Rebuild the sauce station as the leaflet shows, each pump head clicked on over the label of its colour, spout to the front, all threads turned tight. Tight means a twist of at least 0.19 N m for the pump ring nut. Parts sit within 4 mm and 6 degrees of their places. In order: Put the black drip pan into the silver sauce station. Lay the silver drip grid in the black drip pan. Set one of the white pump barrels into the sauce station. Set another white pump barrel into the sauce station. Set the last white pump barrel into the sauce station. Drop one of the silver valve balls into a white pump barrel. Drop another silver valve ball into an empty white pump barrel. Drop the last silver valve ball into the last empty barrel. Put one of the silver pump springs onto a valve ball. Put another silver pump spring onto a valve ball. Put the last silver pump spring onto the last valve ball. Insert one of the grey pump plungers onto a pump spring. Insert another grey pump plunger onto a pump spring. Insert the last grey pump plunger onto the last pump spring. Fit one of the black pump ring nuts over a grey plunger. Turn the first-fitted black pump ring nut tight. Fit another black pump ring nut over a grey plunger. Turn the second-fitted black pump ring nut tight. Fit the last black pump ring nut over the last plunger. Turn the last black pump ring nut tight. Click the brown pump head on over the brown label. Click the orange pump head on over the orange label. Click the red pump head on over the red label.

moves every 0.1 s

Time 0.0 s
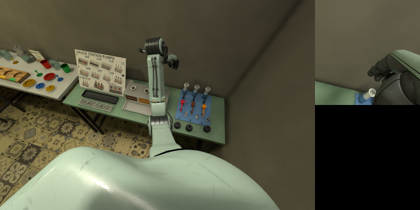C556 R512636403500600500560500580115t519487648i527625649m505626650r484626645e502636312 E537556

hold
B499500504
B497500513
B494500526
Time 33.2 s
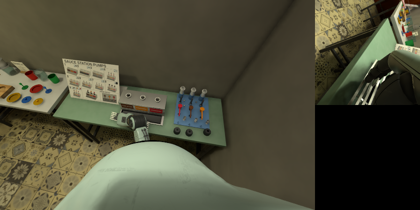C556 R451701351511587547401503516108t520491649i527605651m505630648r484614645e499665242 E492556

hold
R500499501498500501500m501487502
R501496501496500502500
R501493502495499502500
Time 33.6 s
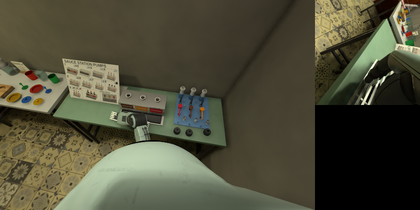C556 R451701351510589545401503516107t520491649i527605651m505630648r484613645e498665244 E492556

R501492501495499502500
R501492501495499502500
R501492500494500502500
R501493501494500501500t498511502m501486502
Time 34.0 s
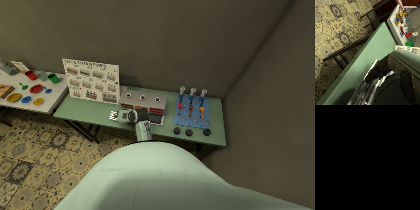C556 R452697351506593537401501515107t520491649i527605651m505630648r484613645e497665249 E492556

R501493502494499501500
R502494502494499501500
R504494502495499502500
R510495505495499502500
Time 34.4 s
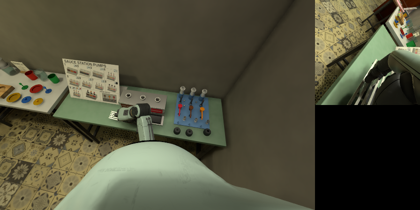C556 R453695351503596529401500513107t520491649i527605651m505630648r484613645e496665254 E492556

R519496509495498501500
R523498512495497501500
R525499513496497501500
R525499512496497500500
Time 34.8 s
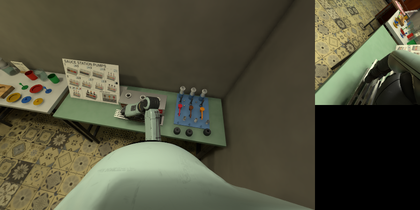C556 R463694356500597523400498509107t520491649i527605651m505630648r484613645e497663262 E492556

R524498512496497500500
R521499511496498500500
R518500509496498500500
R511499505
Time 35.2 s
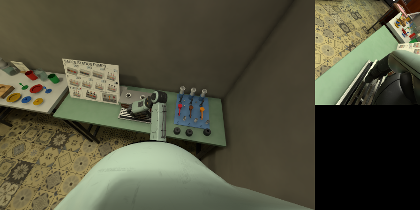C556 R471694360499598517400498505107t520491649i527605651m505630648r484613645e499661271 E492556

R505499502
hold
hold
R498501503499500500500
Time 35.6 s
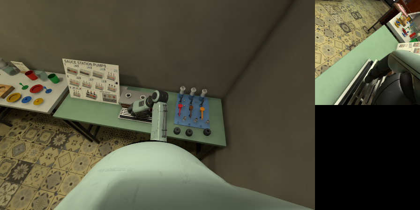C556 R473694361499599517400498505107t520491649i527605651m505630648r484613645e500661272 E492556

R498502506498499500500
R498505504
R499507501
R500505498
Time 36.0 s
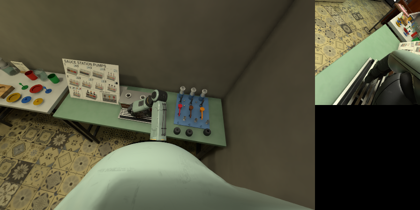C556 R472696362499599515400498504107t520491649i527605651m505630648r484613645e500660274 E492556

R500501498
R500500498
R500500498
R500502500498500501500
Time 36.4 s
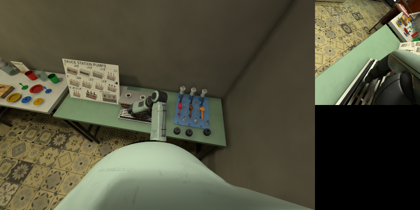C556 R472696361499599515400498504107t520491649i527605651m505630648r484613645e500661273 E492556

R500503501496500501500
R500503503494500500500
R500503504493500499500
R499502503495501499500
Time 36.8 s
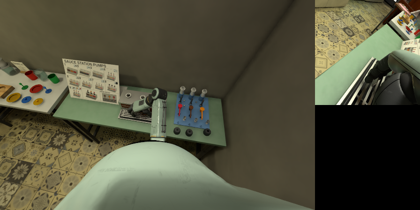C556 R472698362499600506400499504107t520491649i527605651m505630648r484613645e500659278 E492556

R498501501
R497500500499500500500
R498500500
R500502501500500501500
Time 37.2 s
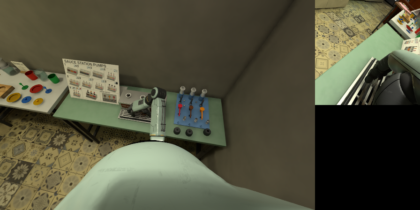C556 R471698362499600505400499505107t520491648i527605651m505629649r484613645e500659279 E492556

R501504501500500502500
R502504500499500502500
R502503500
hold
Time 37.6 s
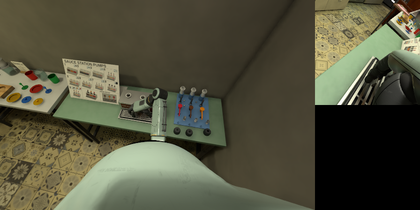C556 R472700362497600504400497505107t520491648i527605651m505629649r484613645e500659279 E492556

hold
hold
R500500500t499505501m500493501
Rt500501500m500500501
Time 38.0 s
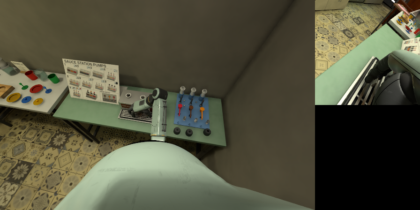C556 R472700362497600504400497505108t520490648i527605651m505629649r484613645e500659279 E492556

Rt500499500i500501500m500501500r500501500
Rm500501499
Rt500499500i500502500r500502500
Ri500502500m500501499r500502500
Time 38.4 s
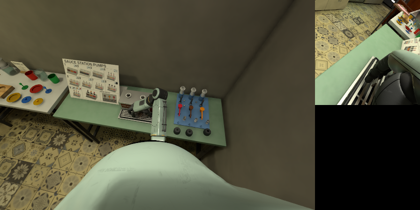C556 R472700362497600504400497505112t520488648i527606651m505632648r484614645e500659279 E492556

Rt500496499i500506501m500505497r500506500
Rt500492496i500511500m500507494r500512500
Rt500490495i500519496m500507494r500515497
Rt500495497i500518494m500503497r500512497
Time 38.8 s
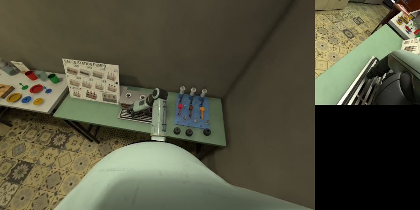C556 R472700362497600504400497505115t520479644i527622650m505639642r484628644e500659279 E492556

hold
Rt500501501m500498502
Ri500502499m500497502
Rm500497502
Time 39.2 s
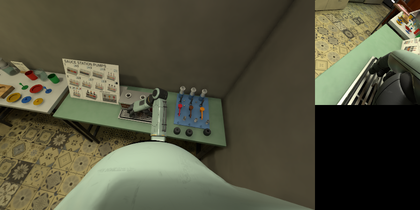C556 R472700362497600504400497505115t520480645i527631646m505637643r484632643e500659279 E492556

Rt500501499m500497502
Rm500497502
R500495499t500501500m500497502
R500486497m500497502
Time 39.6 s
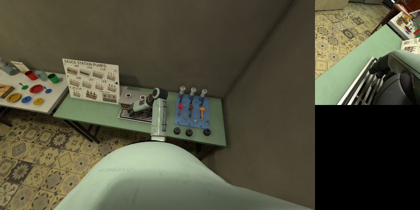C556 R472700362497600504400497505115t520481644i527631646m505634645r484632643e500659279 E492556

R499479495500501500500
R499476492500504500500
R501474490500509500500
R503471489499514501500
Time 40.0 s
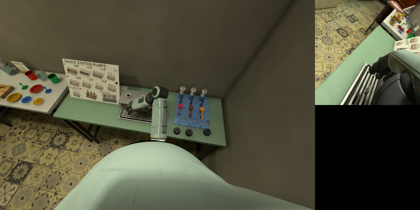C556 R472689359497600505401497512115t520481644i527631646m505632647r484632643e500660276 E492556

R506472491499518501500t500504502i500498502m500496502r500496502
R509475494499524501500t500507503i500495503m500493503r500492503
R512478497500528502500t500510504i500491504m500490503r500489503
R515480499500529502500t500510503i500489503m500489501r500489501
